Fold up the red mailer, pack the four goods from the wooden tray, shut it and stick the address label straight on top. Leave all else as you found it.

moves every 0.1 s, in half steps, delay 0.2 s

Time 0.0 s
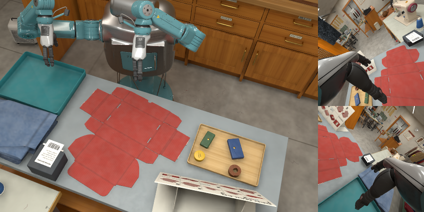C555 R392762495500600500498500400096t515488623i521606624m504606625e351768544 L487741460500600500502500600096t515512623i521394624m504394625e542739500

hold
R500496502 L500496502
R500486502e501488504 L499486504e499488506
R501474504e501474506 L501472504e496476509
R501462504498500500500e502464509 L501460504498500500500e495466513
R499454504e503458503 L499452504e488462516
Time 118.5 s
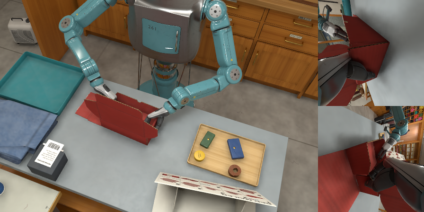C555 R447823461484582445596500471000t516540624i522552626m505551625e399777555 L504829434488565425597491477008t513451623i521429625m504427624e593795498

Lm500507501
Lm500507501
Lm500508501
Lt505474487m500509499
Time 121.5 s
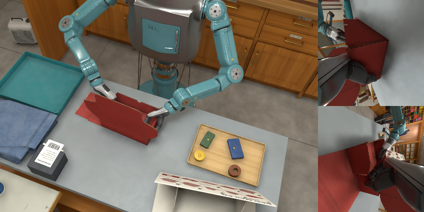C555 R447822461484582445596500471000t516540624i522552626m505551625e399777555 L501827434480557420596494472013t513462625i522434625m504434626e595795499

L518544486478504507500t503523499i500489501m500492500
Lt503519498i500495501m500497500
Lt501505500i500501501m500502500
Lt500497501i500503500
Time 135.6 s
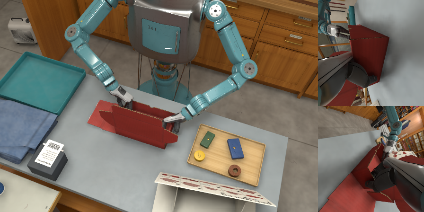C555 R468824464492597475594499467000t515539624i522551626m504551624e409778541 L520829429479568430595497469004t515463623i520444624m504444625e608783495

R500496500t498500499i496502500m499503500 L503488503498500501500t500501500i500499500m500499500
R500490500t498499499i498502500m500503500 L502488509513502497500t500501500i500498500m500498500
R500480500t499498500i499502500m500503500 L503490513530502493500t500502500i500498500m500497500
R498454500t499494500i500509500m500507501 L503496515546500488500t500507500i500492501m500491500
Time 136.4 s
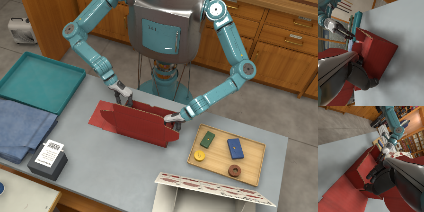C555 R467809465491597477593500462024t515526624i521566626m503564625e406772540 L522828435489592464594498467033t515477624i520429625m504430625e602778488

R459482533518566494500t500481500i500519500m501517501 L501524506522502493500t500519500i501481500m500482500
R459500535518570494500t500482500i500519500m500519501 L501534502509500496500t500518500i500482500m500479500
R457502535518572494500t501484501i500517500m500521500e477494529 L502538500t501512501i500485500m500483500
R455502533518572494500t501484498i500517498m500522499 L500540502501500496500t500508500i501486499
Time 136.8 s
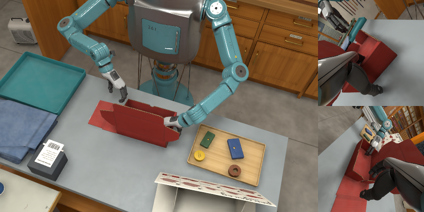C555 R458802473488599492567502426067t515504624i521588626m504585626e400770546 L522831437494599484594500466076t515500624i520410626m504409626e594777485

R454504530518570492500t500482494i500517495m500520496 L497538503i502490498
R453504532518570492500t500482492i500518492m500515495 Li503494498
R453506534520570494500t497482490i500515492m500517491 Lm500496501
R447524531522570501500t498482488i500517488m500519487 Lm500495501
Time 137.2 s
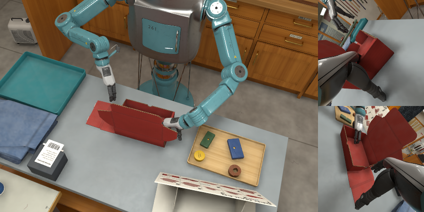C555 R449803482495599510521511403096t515483620i521610622m504610623e397769551 L522832437491598485594503466094t515509624i520397625m504402624e594778485

R442550527527566508500t499487490i500513490 L501530502i502499500m501494502
R442584521533554516500t502493493i500511491m500510491 Lt501498500i501501500m501493502
R443600513535540519500t502497496 Lm501492502
R465572508523522514500m500502498 Li501502500m501491502
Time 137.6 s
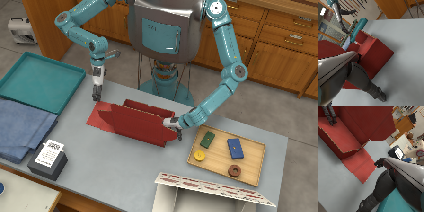C555 R438813490500595530474529408096t514465608i521627609m504628610e397772552 L522832437491598484594503466096t515509624i522394624m504402624e594778485

R487528501 Li501503501m501490502
Lt500497501
Li500504501m500489502
Li499505501
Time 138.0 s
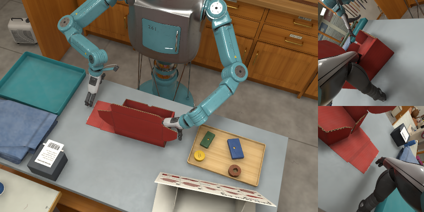C555 R433821491498592540463537415096t516464606i521630607m504630608e399774551 L522832437491598484594503466095t515508624i523395624m504402625e594778485

Li499505502m500488501
R499502496 Li499506502m500487501
R497502493 Lt501499501i499507502
Lm500486500
Li499506501
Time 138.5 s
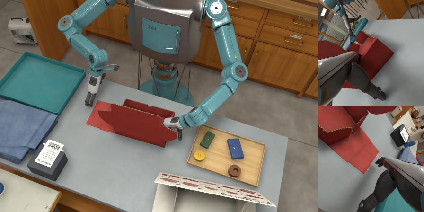C555 R433821491497592540463536414096t516464606i521630607m504630608e399774551 L522832437491598484594504466092t515507624i522399626m504402626e594778485

Lm501486499
Lm501493499
Rt491506506m500496506 Li500506501m500507499
Rt492516512m500494506 Lm500510500
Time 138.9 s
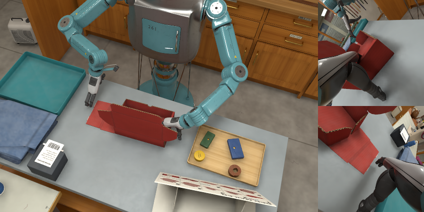C555 R433821491498592540463536414096t516464606i521630607m504630608e399774551 L522832437490598485594504466096t515508624i520401626m504388626e594778485

Rt492516511m499490506 Li501507502m500509500
Rt492517509m498490506 Li501507502m500504500
Rt493528509m498486504 Li501508502
Rt495531507m500486504
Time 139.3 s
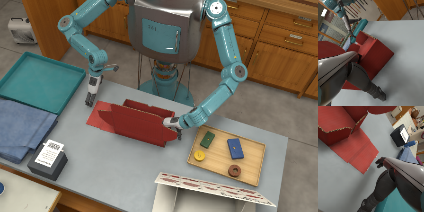C555 R433821491498592540463536414096t507478617i521630607m504623614e399774551 L522832437491599486594504466093t515508624i520401626m504398625e594778485

Rt500531505m502486503
Rt504531501m502486502 Li502508501
Rt506530499m501486501
Rt507529496m500486500
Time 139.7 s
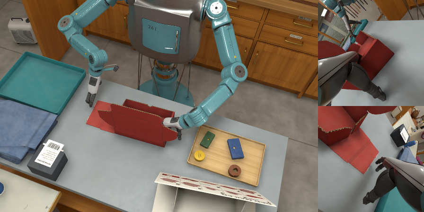C555 R433821491498592540463536414091t501512626i521630607m504606620e399774551 L522832437490599486594504466093t515508624i520402626m504398625e594778485

Rt507528493m500486500
Rt508527490m500486499 Li502508502
Rt508526487m500487498 Lt501499500i501509502
R499510498t508524484m500487497 Li501510502
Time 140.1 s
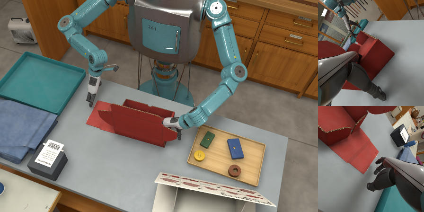C555 R433821491498592540463536414047t509547621i521630607m504588620e399774551 L522832437490599486594504466093t515508624i521402626m504398625e594778485

R495526497500498500500t507519483m500487496
R493538496502496500500t506514485m500488496
R491540494500496500500t505509486m501488495
R498530491497496495500t504507488m501489494 Lt500499501
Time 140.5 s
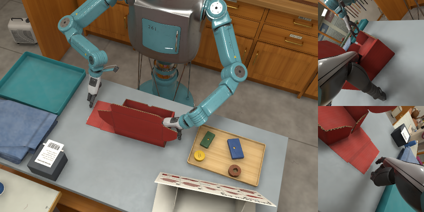C555 R432825491497592540464537414010t519575603i521630607m504572616e400775552 L521832437490599486594504466092t516508624i521402626m504398625e594778485

R508516492495498485500m500489494 Li501510502
R509510496490500463500t501502495m500490493e478498540
R500514502480500436500t501501497m500490493e460494581
R490518506475498416500m500491492 Li502510502
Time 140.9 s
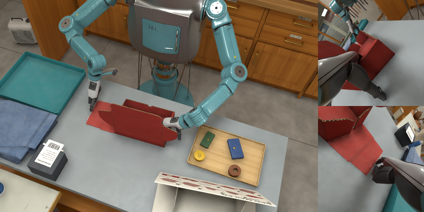C555 R433829490504593537469536412000t523584590i518630607m505558609e398776556 L521832437490599486594504466092t515507625i521403626m504398625e593778485

R490518506473496407500t500500498m500492492
R487518503477500431500m500492492 Li502508501
R485514503486504474500t500500499m500493491 Lt499500500i502507501
R491508504498502516500m501494491 Li502506501
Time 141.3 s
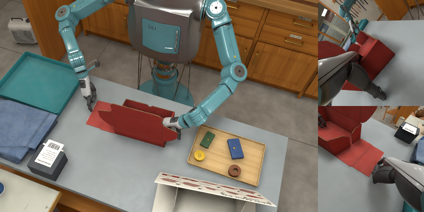C555 R431831491554583517487528405000t524584587i514632604m505547599e392776577 L521832437490598486594504466091t516507625i521404627m504398625e593778485

R499504504505500547500m500494491 Li502506501
R506504501509500566500m500495491 Lt500501500
R511506496512500581500m500496491
R514506493514502590500m500496491
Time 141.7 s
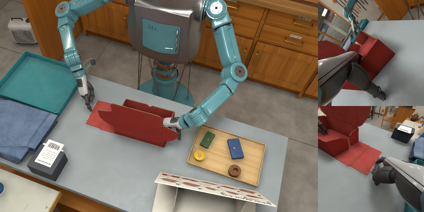C555 R430833492539591514481523405000t524584587i522631606m505539588e392775575 L521832437490599486594504466092t515507625i521402626m504398625e594778485

R514508493515502594500m500497491
R516506494509502564500m500498491
R516506494498500508500m500499492
R512506495489500460500m500501494
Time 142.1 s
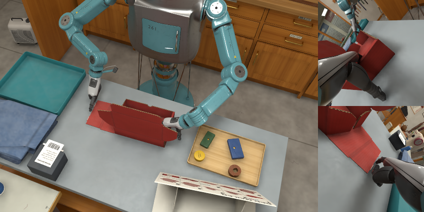C555 R431834491479595523467515407000t524584587i521631606m505534577e401782557 L522832437490599486594504466092t515508624i521402626m504398625e594778485

R505504497485498435500m500502495e457478570
R502504499483496424500m500502496 Lt501501500
R502506500481496417500m500503497
R502508500481496417500m500503497 Li501508502
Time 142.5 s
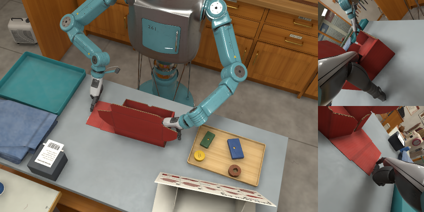C555 R433834490508599514471516406000t524584587i517630606m505535569e395779570 L521832437490599486594504466093t515508624i521402626m504398625e594778485

R502508499483496426500m500503497
R503510495485496433500m500503498e509520533
R508504494488496448500e522538522 Li501506501
R514494495493496468500m500501499e518532510 Li502505501
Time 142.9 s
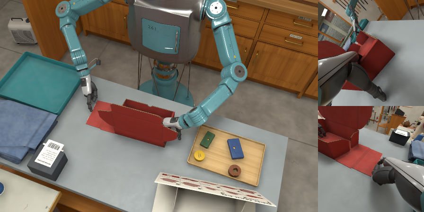C555 R433834490563578498480514403000t524584587i513633604m505539565e392777583 L521832437490598486594504466093t515509624i521403627m504398625e594778485

R520478494498494483500 Lt500499500i502504500
R524466493 Li502503500
R534458494500492498500 Li502502500
R543456492500492500500 Li502503501
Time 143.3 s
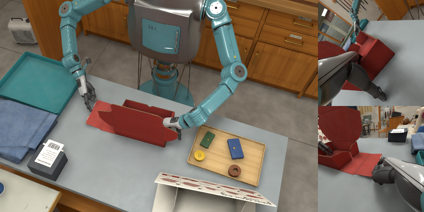C555 R434830489574567493480512403000t524584587i513633603m505540564e393779586 L521832437490598486594504466092t515508624i521403627m504398625e594778485

R537472492 Li502504501
R522494495
Li502506501
R499502498500498500500
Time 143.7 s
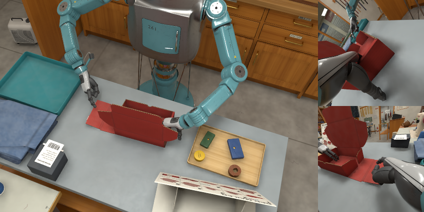C555 R441822488574567493481511402000t524584587i520631606m505540564e392777584 L522832437491599486594504466093t515507624i521401626m504398625e594778485

hold
Li502507502
hold
Li502508502
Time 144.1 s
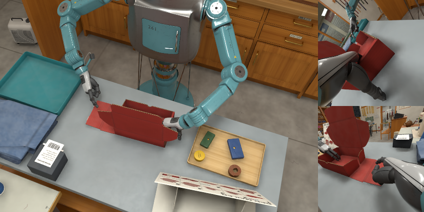C555 R441822488574567494482511402000t524584587i521630607m505540564e392778584 L522832437490599486594504466093t515508624i521402626m504398625e594778485

hold
R500504498 Li502507501
hold
Li502506501
R499502498
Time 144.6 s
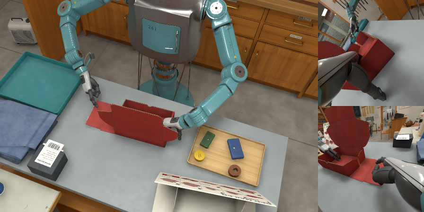C555 R441822488574567494482511402000t524584587i521630607m505540564e392778584 L522832437490599486594504466092t515508624i521402626m504398625e594778485

hold
R490502500505498512500
R470506503517496539500
R453510505526494564500 Li502507502
R448512504529494575500
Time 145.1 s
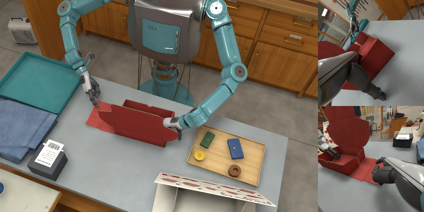C555 R438823489565576500483515403000t524584587i521630607m505540564e391775582 L522832437490599486594504466093t515508624i521402626m504398625e594778485

R460518503527496578500
R486528499520498581500
R510536494513500583500 Li502505501
R521540491511500583500 Li503504501
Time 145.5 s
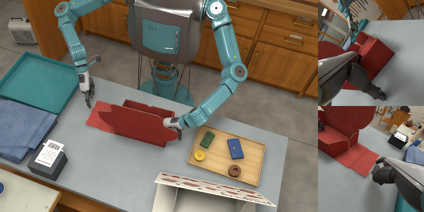C555 R428827491523596517476522406000t524584587i521630607m505540564e393776570 L522832437491599486594504466092t515508624i521403627m504398625e594778485

R523534491508500563500 Lt500499500i503503500
R522520493499498514500 Li503503500
R517510496491498467500 Li502502500
R509506498486498439500e460480566 Lt500499500
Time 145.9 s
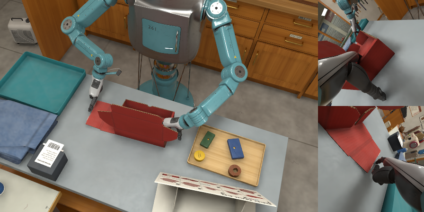C555 R430834490476594524466515407000t524584587i521630607m505540564e402783557 L522832437491599486594504466093t515508624i521401626m504398625e594778485

R504506499483496426500e454472582 Lt500498500
R502508499481496417500
R502508499481496415500 Lt500497500i502504501
R502510499482496420500e490498557 Lt501496501
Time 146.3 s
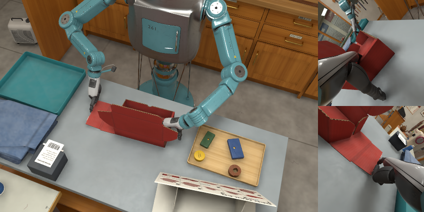C555 R433834489526596509475516405000t524584587i514631605m505540564e394778574 L522832437491599486594504466092t515507624i521401626m504398625e594778485

R503510497485496426500e513530542 Li502505501
R501502494488498446500e521536525
R508492494492498465500 Li502506502
R514478495 Li502507502
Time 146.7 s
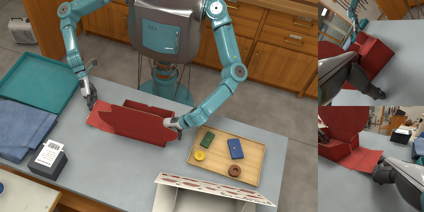C555 R434834489567574498482514403000t524584587i518632605m505540564e394781584 L522832437491599486594504466091t515506624i521401626m504398625e594778485

R517466496
R524456493
R533456491500498502500
R526470494 Li502506501
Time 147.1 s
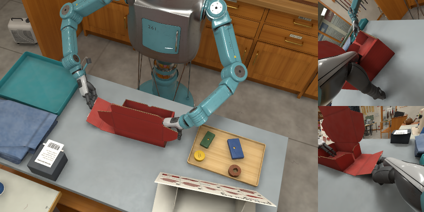C555 R437828488574567495483512402000t524584587i519631606m505540564e394780584 L522832437491599486594504466090t515505624i521402626m504398625e594778485

R513490497501498502500 Li502505501
Rt501500499
Rt500498501
R503502495t500496503
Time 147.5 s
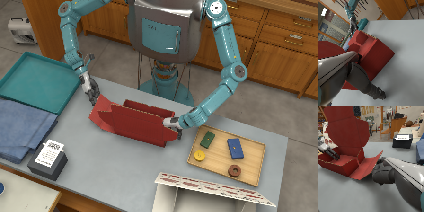C555 R440822487573568495482511402000t524584587i520631606m505540564e393779583 L522832437491599486594504466090t515505624i521402626m504398625e594778485

R506486483495504503500t500499501i501500500
R511470470490512508500t500501500i500500499
R520464466487516513500t500501500i500501499m500501501
R529466472484516517500t500499501
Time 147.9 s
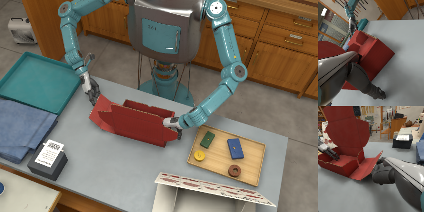C555 R441820485572569491480509403000t524582587i520630607m505540564e393779582 L522832437491599486594504466090t515505624i521402626m504398625e594778485

R542470481483516521500t500498502m500502502 Lt501498500i502505501
R550476489482518523500t498482518m500501518
R552484488480520522500t494448534i502500501m500517544
R551492483480520522500t490419535m499536553
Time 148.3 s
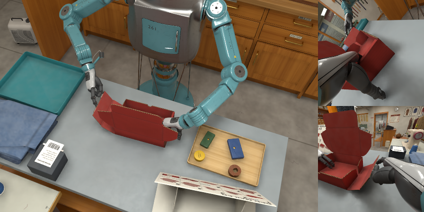C555 R447813480560576475467494406000t524582588i519631606m505542566e397785581 L522832437491599485594504466090t515505624i521402626m504398625e594778485

R550496479478520524500t489399509i501499501m499546542 Lt502498501
R550498479478518524500t495419489m499539519
R552502480479516526500t500468492i501499500m500525505e577558477
R556508480481516526500t502506503m500519501e579552478
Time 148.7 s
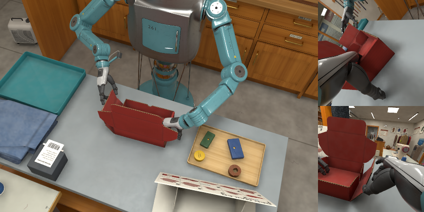C555 R457810475541579455456474414096t514492624i520630607m504578623e412800577 L522832437491599486594504466090t515505624i521402626m504398625e594778485

R558510483483514529500t502519510m500514500
R555510486486510532500t501515507m500513500
R549514483493506531500m500509499
R542518477500502527500m501506499 Li502506501
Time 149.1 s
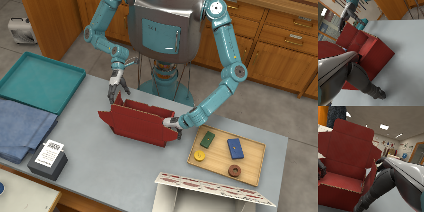C555 R468811471520578441455454424096t515485622i521630607m504602625e428809572 L522832437491599485594504466090t515505624i521402626m504398625e594778485

R531518472507500522500
R521516472513496515500m501500500
R511512480512496509500m501498501
Rm502497501 Li502507502
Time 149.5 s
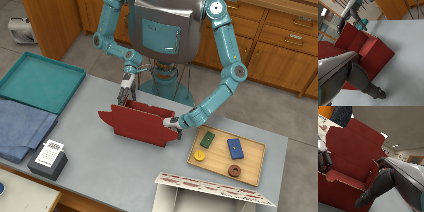C555 R475814467503581442463447424096t516489624i521630607m503610624e436810565 L522832437491599485594504466090t516505624i521402626m504398625e594778485

Rm502495502
Rm502494502 Li502508502
Rm502493502
Rm502493501 Lt501498500i502507501
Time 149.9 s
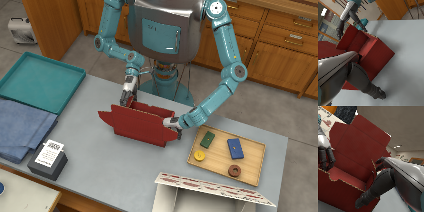C555 R476814465502583445465449422096t516489624i521630607m504610624e437810563 L522832437491599485594504466090t516505624i521402627m504398625e594778485

Rm502492501 Li502506501
Rm502491501
Rm501491501
Ri500499501m501491501
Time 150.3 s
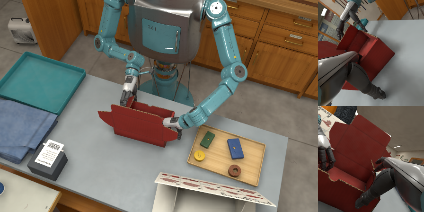C555 R476814465502583445465449422096t516489624i521630607m504608625e437810563 L522832437491599486594504466090t516505624i521402626m504398625e594778485

Ri500498502m501491501
Ri500496503 Li502506501
Ri500496504m501492501
Ri500495504
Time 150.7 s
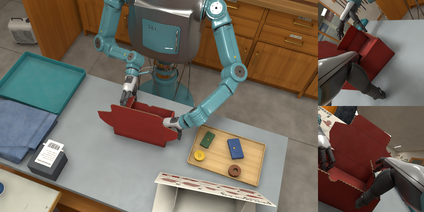C555 R476814465502583445465449422096t516489624i521628608m505606625e437810563 L522832437491599486594504466090t516505624i521402626m504398625e594778485

Ri500496504
Ri500495504m500492501
Ri500495504 Li502507502
Ri500495503
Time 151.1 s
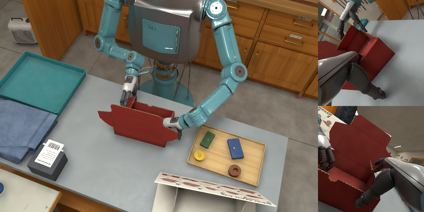C555 R476814465502583445465449422096t515490624i521623613m505605625e437810563 L522832437491599486594504466090t516505624i521402626m504398625e594778485

Ri500495503 Li502508502
Ri500496503 Li502507501
Ri500496503m501494501
R504510493513498499500i500495503 Li502506501
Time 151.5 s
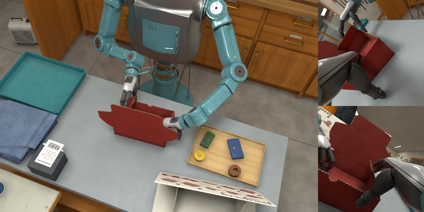C555 R476814465502583444465449422096t515490624i521617617m504604625e437810563 L522832437491599485594504466090t516505624i521402627m504398625e594778485

R510514484527496500500i500495503e505486460
R511518480537494501500i500495503e509480445
R510518482541492501500i500496503m500498501
R508518485540494503500i500495503m500500501
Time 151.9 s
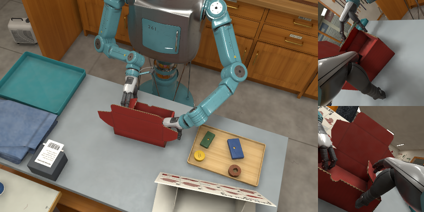C555 R477816464503589454466458416096t515490624i521612621m504600626e438808556 L522832437491599485594504466090t516505624i521402626m504398625e593778485

R503518488540496503500i500495503m500501501
R498520489540496503500i500495502m500501500
R494524490540498505500m500501500
R496524489538500511500m500501500
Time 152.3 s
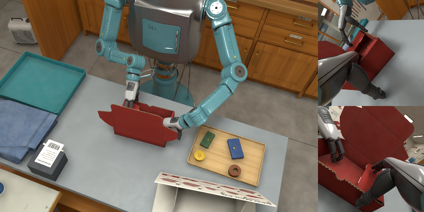C555 R479819463502598482470483406096t515490624i521606624m505602626e442803545 L522832437491599485594504466090t516505624i521402626m504398625e593778485

R505524487537502517500m499501500
R501520486537504519500
R488516491535504519500t501503501i500498501e522460452
R483510494525504514500t501508502i500495501m499498500e504468466 Li502507501
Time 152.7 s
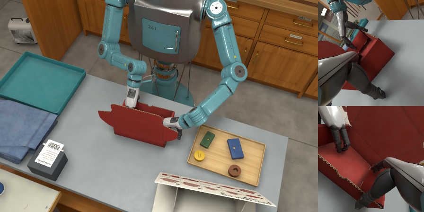C555 R479823462493599509471507405096t514487623i521604625m505603626e448797534 L522832437491598485594504466090t516505624i521402626m504398625e593778485

R485508494t501510503i500494502m499497500 Li502507502
hold
Rt499507502i500499500m499498500 Li502508502
Rt500499500i500503499
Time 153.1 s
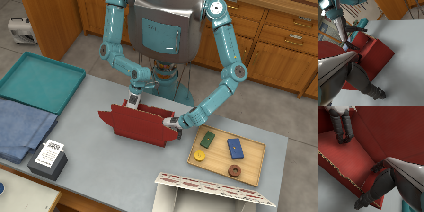C555 R477824462486596524469518407096t516489623i521599626m505603625e449793530 L522832437491599485594503467090t516505624i520401626m504398625e593778485

Rt499487495i501502499m499485500 Li503508501
Rt498483492i501492501 Li503507501
R495504497t498485493
Rt499493496i500489501 Lt500498501i503506502
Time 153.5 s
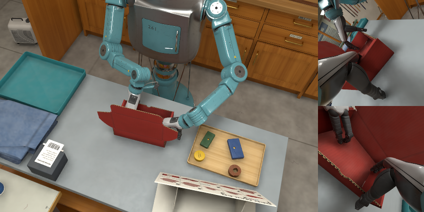C555 R477824462486596524469518407096t515483621i521600626m505596625e449793530 L521832437491599485594503467091t516505624i520400626m504398625e594778485

Rt500501500i500492500 Li503507502
Rt500503502i500493500
Rt501505503i500493500
Ri500494499
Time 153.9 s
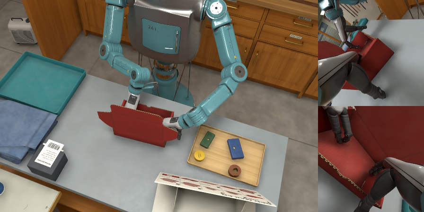C555 R476824462486596523468518407096t513473616i521586627m505589625e449793530 L521832437492599485594503467090t516505625i521400626m504398625e594778485

Li504506501
Ri500496499
Ri500497499
hold
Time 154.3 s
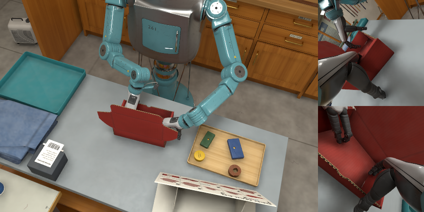C555 R476824462486596523468518407091t514478619i521579626m505589625e449793530 L521832437492599485594503467091t516505625i521400626m504398625e594778485

Lt499498500
R492502500502482500500 Li503508502
R482498506506452499500
R474498506506434499500 Li503509502
